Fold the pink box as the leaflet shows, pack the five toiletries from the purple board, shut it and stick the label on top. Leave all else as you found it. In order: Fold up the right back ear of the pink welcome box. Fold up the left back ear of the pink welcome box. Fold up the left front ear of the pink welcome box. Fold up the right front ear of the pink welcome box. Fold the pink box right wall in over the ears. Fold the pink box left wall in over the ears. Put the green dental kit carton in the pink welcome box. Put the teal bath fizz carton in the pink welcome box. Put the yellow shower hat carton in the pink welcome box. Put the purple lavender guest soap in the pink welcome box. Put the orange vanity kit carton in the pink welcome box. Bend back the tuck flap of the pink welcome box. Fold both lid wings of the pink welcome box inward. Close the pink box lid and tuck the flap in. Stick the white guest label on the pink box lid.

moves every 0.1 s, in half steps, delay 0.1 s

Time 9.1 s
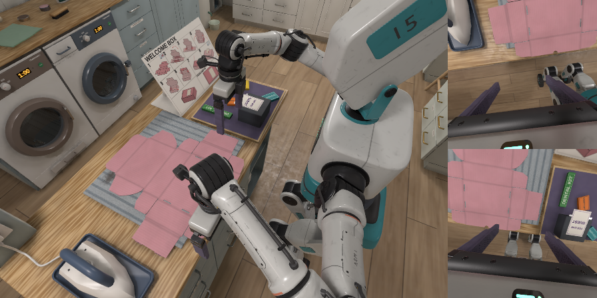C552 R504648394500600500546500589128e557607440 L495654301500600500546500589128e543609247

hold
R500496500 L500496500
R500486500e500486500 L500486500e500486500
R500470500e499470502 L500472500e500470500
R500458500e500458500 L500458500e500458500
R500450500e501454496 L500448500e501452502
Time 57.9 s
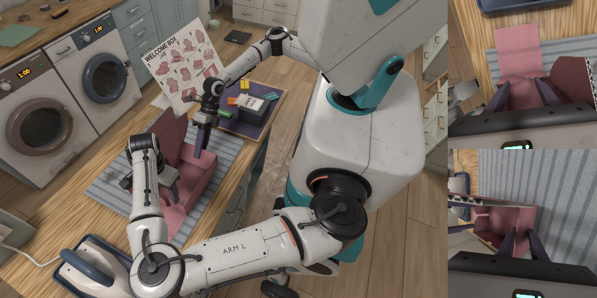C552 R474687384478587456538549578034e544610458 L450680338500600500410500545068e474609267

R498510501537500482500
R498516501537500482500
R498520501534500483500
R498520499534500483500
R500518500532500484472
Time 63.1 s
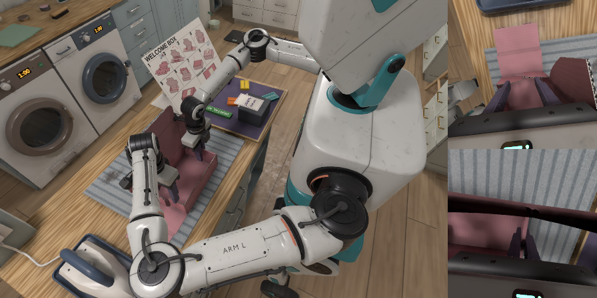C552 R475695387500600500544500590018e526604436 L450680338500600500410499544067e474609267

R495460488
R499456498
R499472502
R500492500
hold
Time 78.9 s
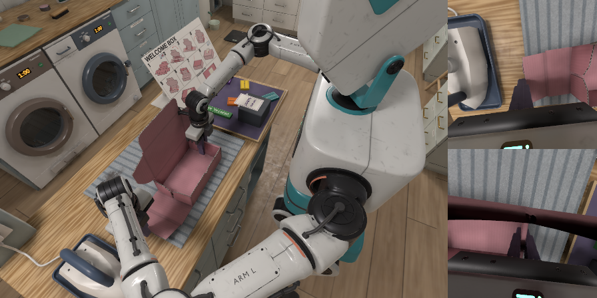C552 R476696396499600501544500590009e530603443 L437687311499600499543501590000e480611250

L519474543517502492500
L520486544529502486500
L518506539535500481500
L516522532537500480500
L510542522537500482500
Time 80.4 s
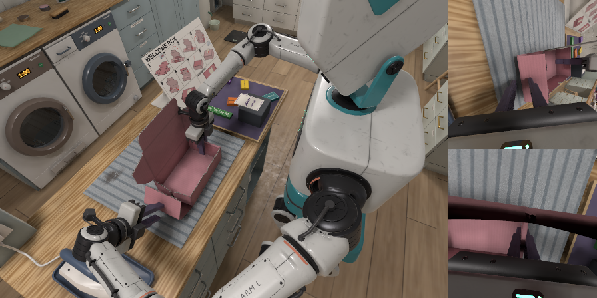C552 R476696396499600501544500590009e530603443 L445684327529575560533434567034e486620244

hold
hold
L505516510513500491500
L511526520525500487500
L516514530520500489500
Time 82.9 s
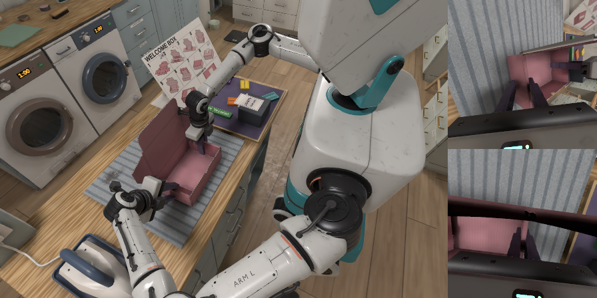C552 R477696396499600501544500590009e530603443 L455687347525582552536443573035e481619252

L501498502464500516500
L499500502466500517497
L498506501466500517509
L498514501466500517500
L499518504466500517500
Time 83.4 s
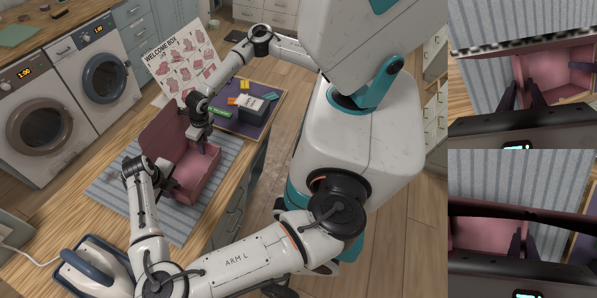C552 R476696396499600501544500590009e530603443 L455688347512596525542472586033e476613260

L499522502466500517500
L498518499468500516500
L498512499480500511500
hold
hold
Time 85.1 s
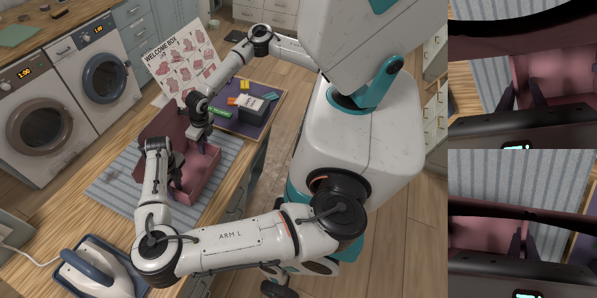C552 R476696396498600501544500590009e530603443 L455692346499600501544500590034e472610274

L492498491
L495498494500500500482
L497498497
hold
L499506502e499494504
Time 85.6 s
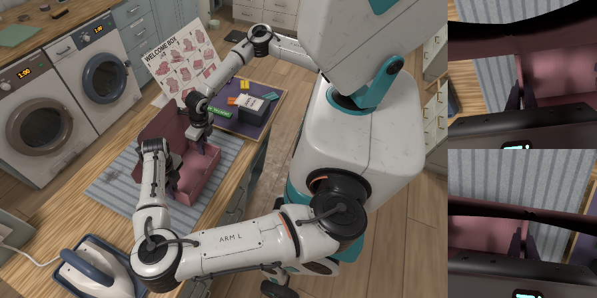C552 R476696396498600501544500590009e530603443 L453691344500600500544500590009e472610273

L501522502
L499536502
L499554502
L501560502
L504550501501500496504
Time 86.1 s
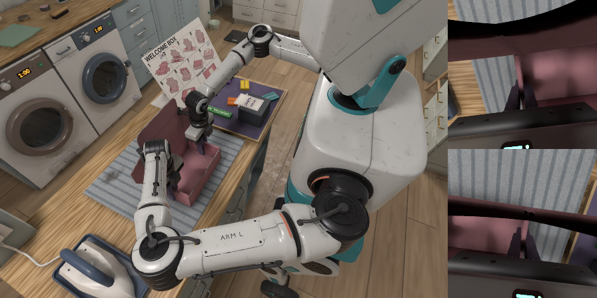C552 R476696396499600500544500590009e530603442 L453695345498600501544500590009e472611273

hold
hold
hold
hold
hold
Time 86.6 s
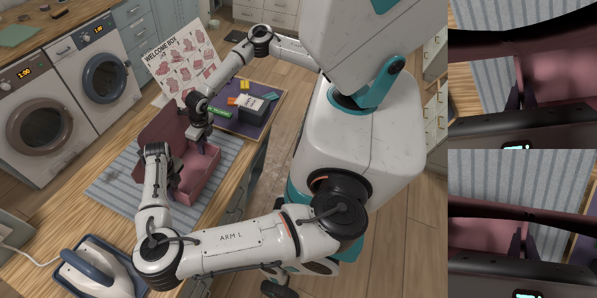C552 R476696396499600500544500590009e530603442 L453696345499600501544500590010e472612274

hold
R504504501 L506516500
R504500501499500498517 L506504500499500498517
L506502500
hold
hold
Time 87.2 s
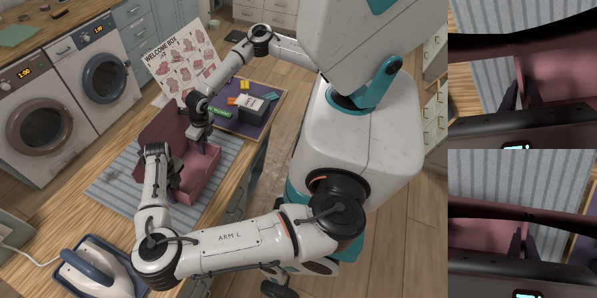C552 R477696396499600500544500590023e530603443 L454696345499600500544500590026e472612274

R498494499 L500494500
R498460499 L500464500505500497500
R500420500 L500428500507500496500
R502398499 L499406498507500496500e503460476
R505398506e503470503 L499404496507500496500e505456475
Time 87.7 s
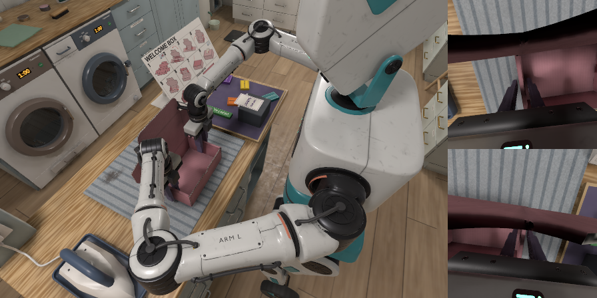C552 R477684396499600500544500590026e532596444 L454686345501600504544496590026e473606270

R523422530502500501500e531456528 L490420472507500496500
R543452559501500502524 L480442446508500494500
R549478581503500505500 L474462426508500494500
R544498597503500505500 L469478414508500494500
R531506605505500506500 L467486407508500494500
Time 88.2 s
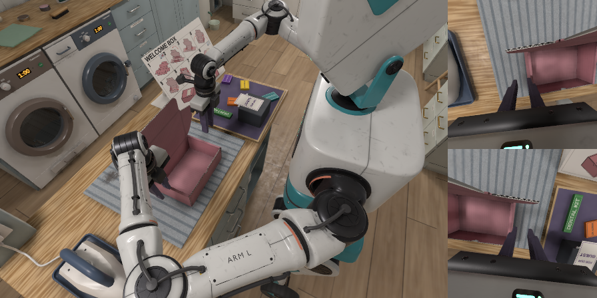C552 R484669407497600501544500590040e543589455 L450669334505599511544488589026e476602258

R518506608505502506500 L467486407507500496500
R509504609505502506500e563504540 L471486416507500496500
R505506610505500506500e557504532 L475488430505500497500
R501514609505500506500 L485494458502500499500
R501524602505500506500
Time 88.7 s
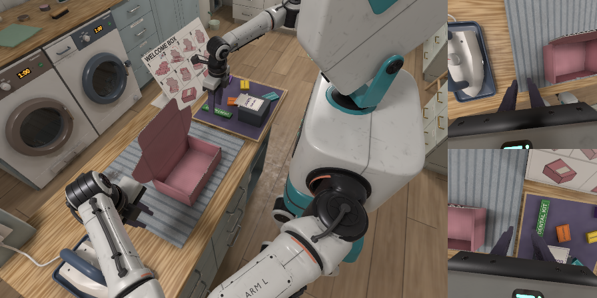C552 R489671440490599505545500589050e564592469 L441665310509598519543479588026e486603241

R501542573
R501552540501500502500
R500534515
hold
hold
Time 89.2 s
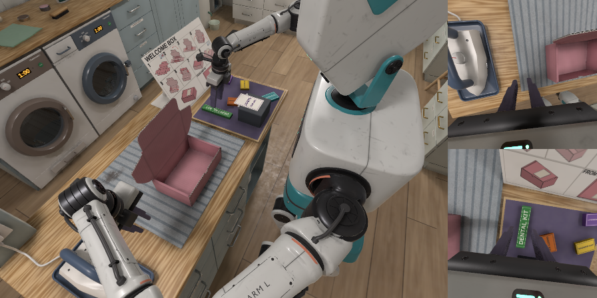C552 R489680453487599506545500590050e568596471 L441665309509598519543479588026e486603241

hold
hold
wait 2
L498498499
hold
L500500500
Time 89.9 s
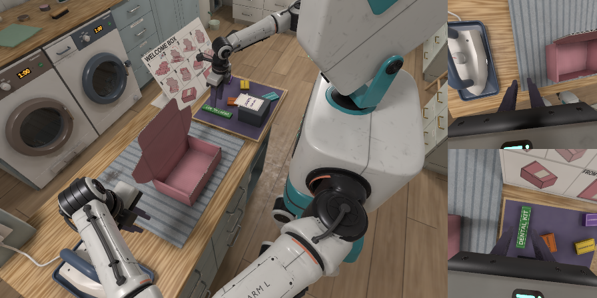C552 R489680453487599506545500589050e568596471 L441664309509598519543479588026e486603241

R500502500
R499518502
R501546502
R501558502
R501550502500502500500
R499538502
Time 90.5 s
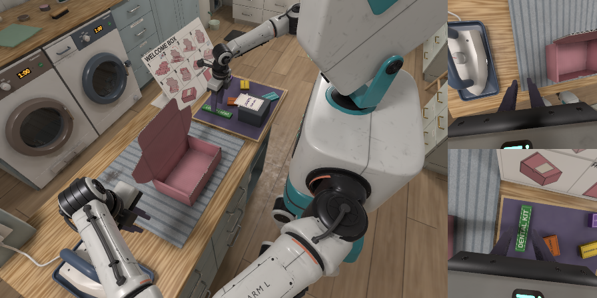C552 R489687454488599506545500589050e567600471 L441664309509598519543479588026e486603241

R499532502
R501522502e496504499
R502510501e500498500
Re500498500
hold
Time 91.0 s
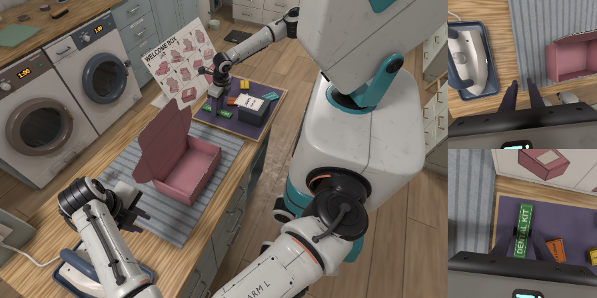C552 R489695454487599506546500589050e565602471 L441664309509598519543479588026e486603241

R500500500500500500465
hold
hold
hold
hold
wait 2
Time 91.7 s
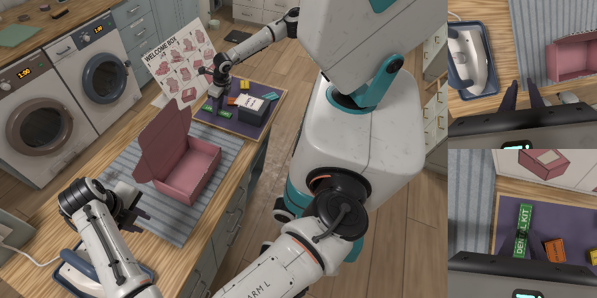C552 R489695454487599506545500589031e565602471 L441664309509598519543479588026e486603241

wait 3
R500460500 Le500512500
R500418500
R500394500
R500394494
R502414473501510498500
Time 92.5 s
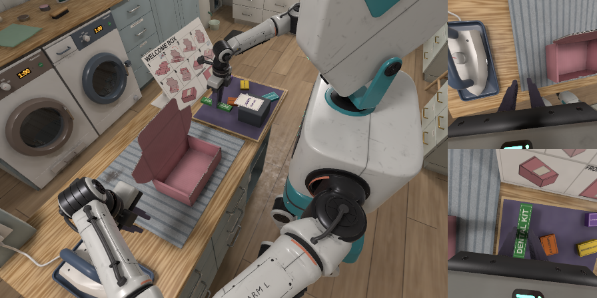C552 R489677454487599506545500589030e569595472 L441664309509598519543479588026e486604241

R505442449501522498500
R505472435500530500500
R504494430498536499500
R506504431498538499500e466486482
R506506429498538499500e463486478
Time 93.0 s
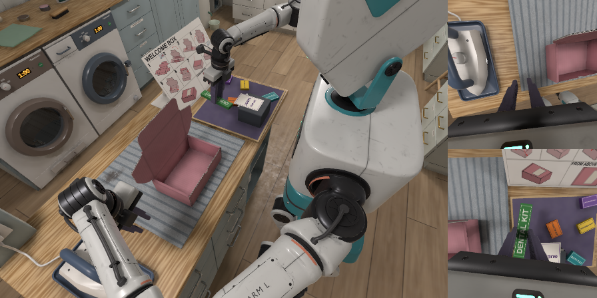C552 R491667439490599509566500575030e562590468 L441664309509598519543479588026e486604241

R505506428500538500500e457486475
R502506430500538500500
R502506430500538500500
R498506429498538499500
R494506429498538499500
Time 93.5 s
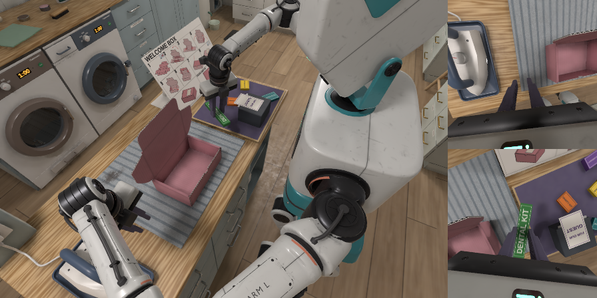C552 R492668419494599513588500547030e549587459 L441664309509598519543479588026e486604241

R489504430498538501500
R485504431499538502500
R483504432500538500500
R478504433500538500500e452492442
R476504434499538502500e455496441
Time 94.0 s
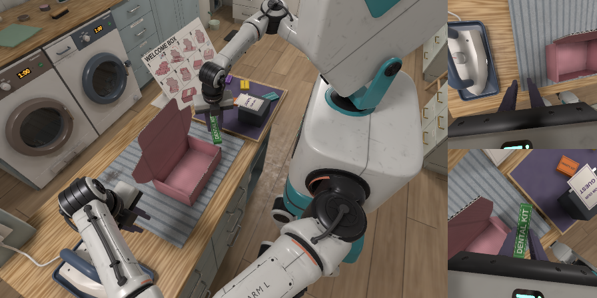C552 R488670401499599514599499512030e535587445 L441665309509598519543479588026e486604241

R471502435499538502500e459504442
R471502437498538501500e459510440
R469502437500538500500e464508437
R468504438499538502500e465506433
R468510438499538502500e469512435
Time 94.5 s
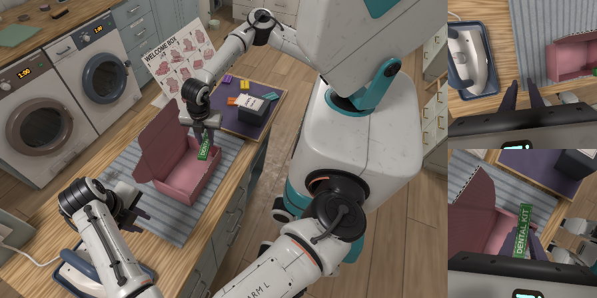C552 R480670383504599514597499476030e524588428 L441665309509598519543479588026e486605241

R471520443499534502500
R479552458499522502500
R488584478
R496588493
R498574499
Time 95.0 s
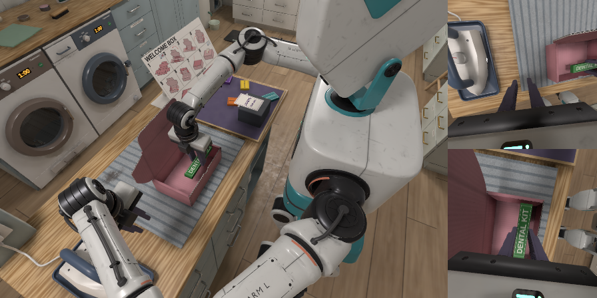C552 R475684372506599513590500456030e519599417 L441665309509598519543479588026e486604241

R500554500
R500536500500500500500
R500518500
hold
R500500500
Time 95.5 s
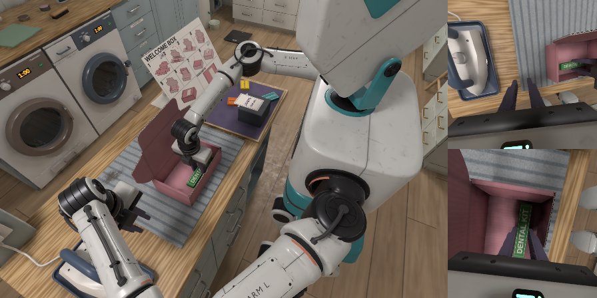C552 R475695372506599513590500456030e518604416 L441665309509598519543479588026e486604241

hold
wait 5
R502500501500500500515
R502500501500500500509
hold
hold
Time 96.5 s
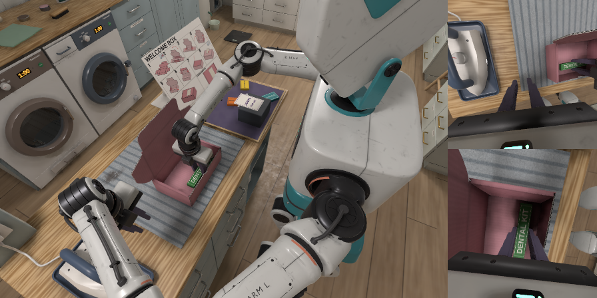C552 R475695372506599513590500456038e519603416 L441664309509598519543479588026e486604241

hold
hold
R500480500
R500442500
R500412500
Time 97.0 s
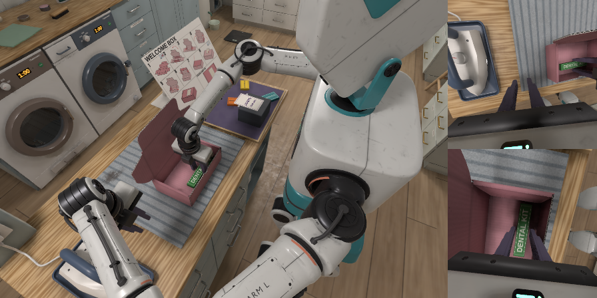C552 R475692372506599513590500456039e519603416 L441665309509598519543479588026e486604241

R500400500
R509410517500498500500
R524434547501492498500
R537462573501484498500
R543486588500480500500
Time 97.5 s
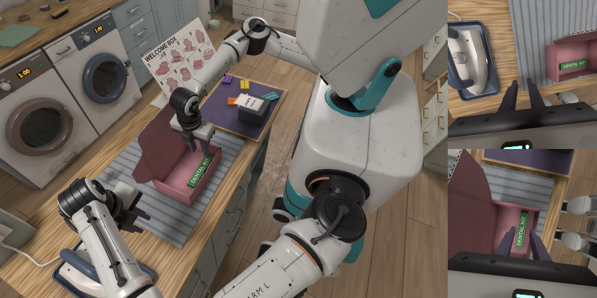C552 R479669381505599513592501462039e525588428 L441665309509598519543479588026e486604241

R547500593501478498500e551484588
R549502594501478498500
R552500591501480498540
R555502589501480498540
R557500588501478498540
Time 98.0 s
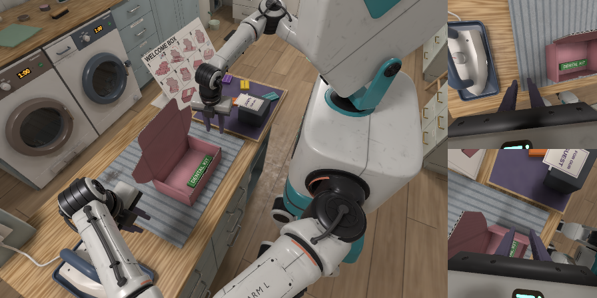C552 R493669406502599513598501481042e541586452 L441665309509598519543479588026e486605241

R560498587501478498540
R565498582501478498531e586500561
R568498581501478498500e592500554
R568496579501480498500
R570496579501480498500
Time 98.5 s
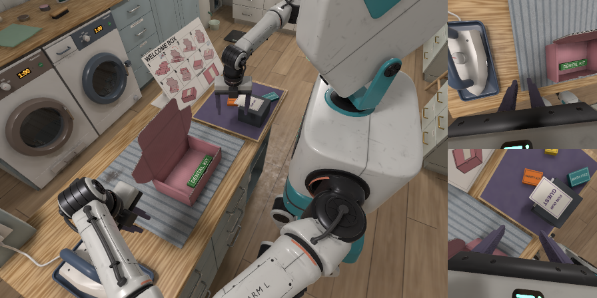C552 R511668429499599513600501502095e566587469 L441664309509598519543479588026e486604241

R571496577502478499500
R571496577502478499500
R571496577501480498500
R570496579501480498500
R570496579502478499500
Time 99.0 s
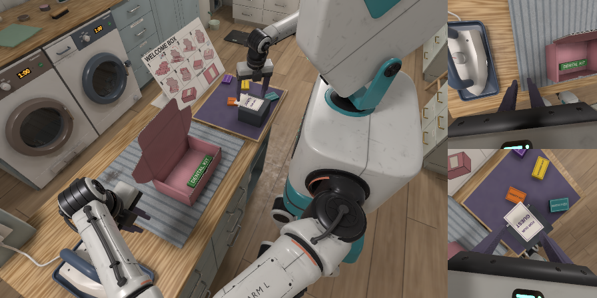C552 R530667450496599513597501523095e599597476 L441665309509598519543479588026e486604241

R571494577502478499500
R571494577501480498500
R570498579501480498500
R565514576502480499500
R555540566502484499500e562546466
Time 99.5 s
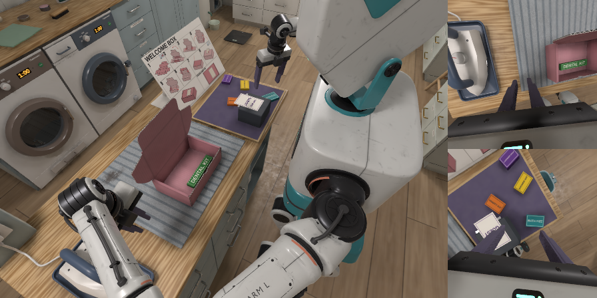C552 R549667471493599512591501542095e628610469 L441664309509598519543479588026e486604241

R540558547501490498500
R520562525
R508550509502500499500
hold
R500504500
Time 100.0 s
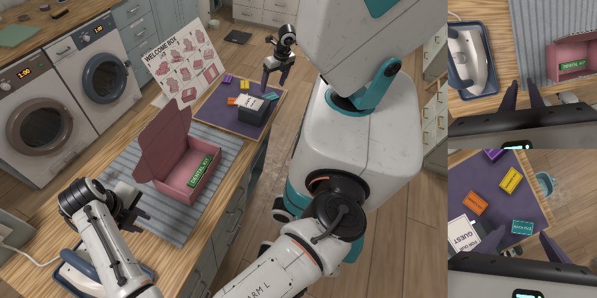C552 R555680477494599512589500546095e634615465 L441665309509598519543479588026e486604241

hold
hold
R500528500
R501556498
R502556499
R502542501
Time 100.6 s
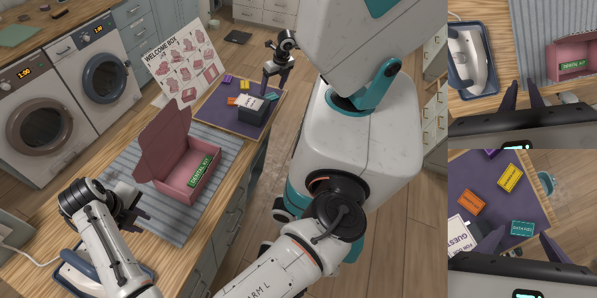C552 R555688477494599512589500546095e634614466 L441664309509598519543479588026e486604241

R500532500
R501526498
R500514500
hold
R500500500
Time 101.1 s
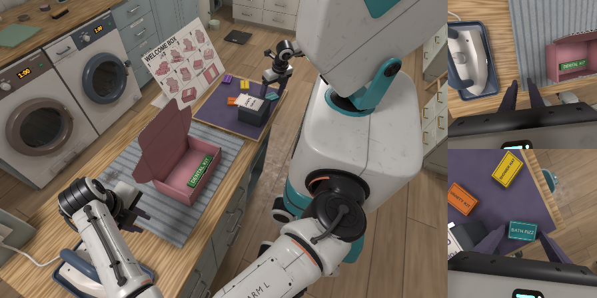C552 R555695477494599512589500546095e633613466 L441664309509598519543479588026e486604241

R500500500500500500464
hold
hold
hold
hold
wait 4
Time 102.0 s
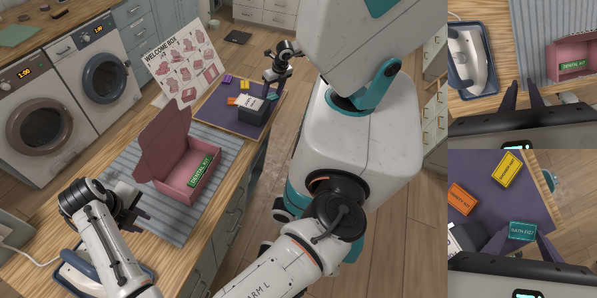C552 R555695477494599512589500546074e633613466 L441664309509598519543479588026e486604241

hold
R500460500
R500420500
R499398498
R493396494
R474412476500496500500
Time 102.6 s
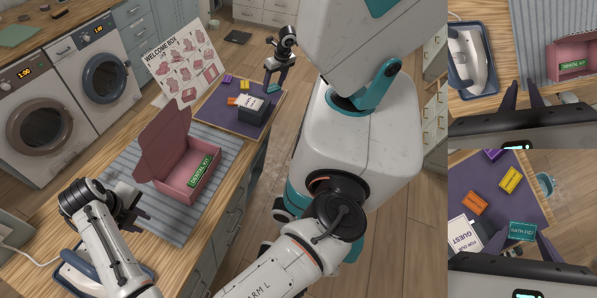C552 R554675477493599512589500546074e634613465 L441664309509598519543479588026e486604241

R452434452500490500500
R434466435501486498500
R426492426499486498500
R423504423498484499500
R423504423499484502500e404454522
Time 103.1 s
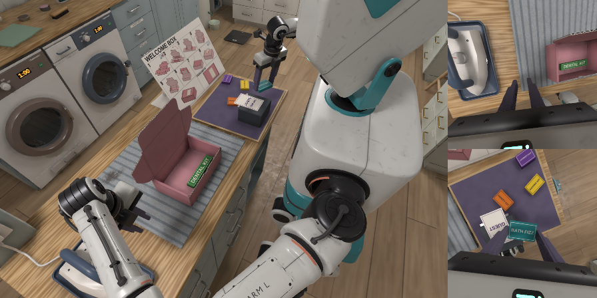C552 R537667460493599512583499556074e613603474 L441665309509598519543479588026e486604241

R421504422499484502500
R420502424499484502500
R421504422498484501500
R421504422498484501500
R421504422498484501500
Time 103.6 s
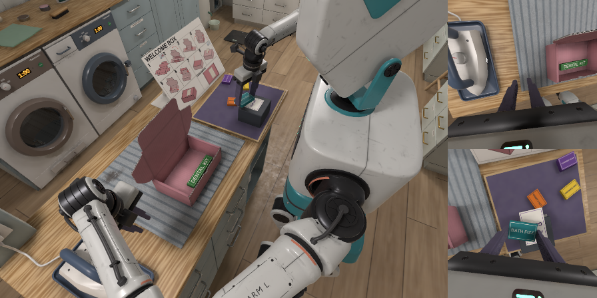C552 R516668438491599511574499568074e583593475 L441664309509598519543479588026e486604241

R421504422499484502500e394478471
R421504422499484502500e400480464
R423504423499484502500e404488457
R423504423499484502500e408492450
R424504419499484502500
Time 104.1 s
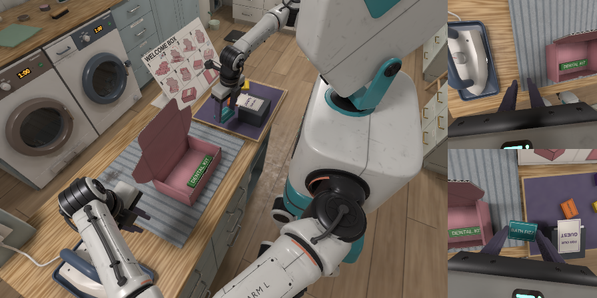C552 R495669417490599509563499578074e554588463 L441664309509598519543479588026e486604241

R426504418499484502500
R431504417499484502500
R433504416499484502500
R434504414499484504500
R433510416499484504500
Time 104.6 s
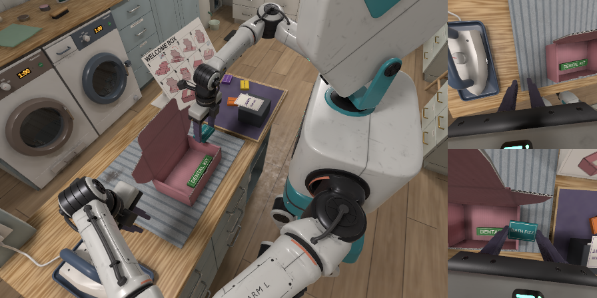C552 R478670396489599508552499586074e536590448 L441664309509598519543479588026e486604241

R438520421499486502500
R460554446499492502500
R480586475499496502500
R492588498e489542488
R499574504e497532497
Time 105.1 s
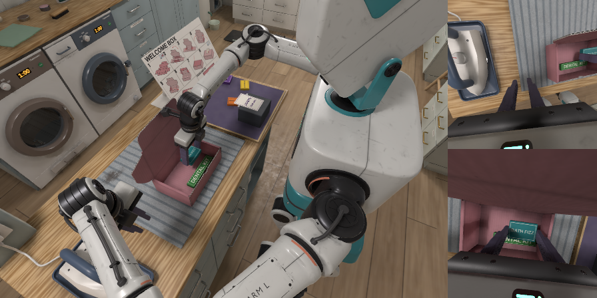C552 R467684381488599506544500590074e524598432 L441664309509598519543479588026e486604241

R499552502 Le500498500
R500536500
R500518500
hold
hold
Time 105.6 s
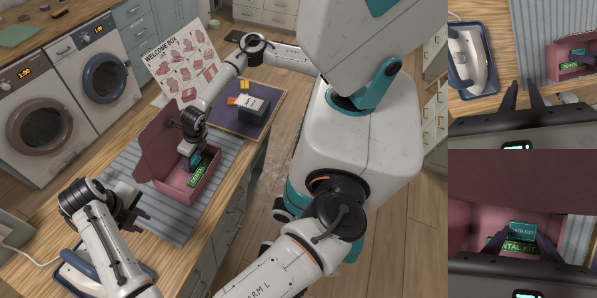C552 R467695381487599506544500590074e523604430 L441665309509598519543479588026e486604241

R499500502500500500514
R499500502500500500509
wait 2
R500492500
R500460500
R500424500
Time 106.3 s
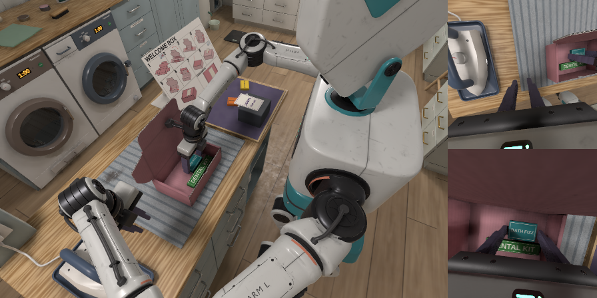C552 R467694381487599506544500590083e523604430 L441665309509598519543479588026e486604241

R500404500
R505402506500502500500
R523422530500508500500
R541450558501516498500
R554478577501522498500
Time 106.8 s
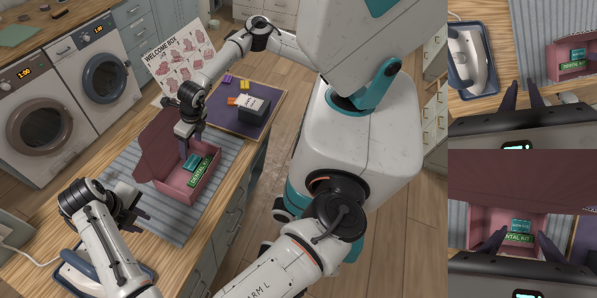C552 R470670386487599507548500588083e529590439 L441665309509598519543479588026e486604241

R560494585500524500500
R561502589500526500500
R559502590501528498485
R556502592501528498500
R551500594501526498500e573494555
